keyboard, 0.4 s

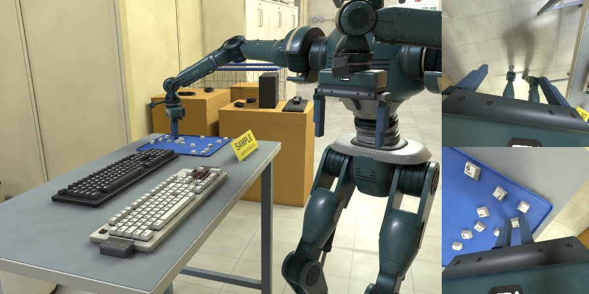R -202 402 1601, 0 100 0, -34 0 94, 18. L 233 191 725, 0 100 0, -72 0 70, 110. Base. Camera 419, -1 28 96, 100 3 0

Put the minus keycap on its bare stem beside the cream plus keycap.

R> d1 r17 s2 x5
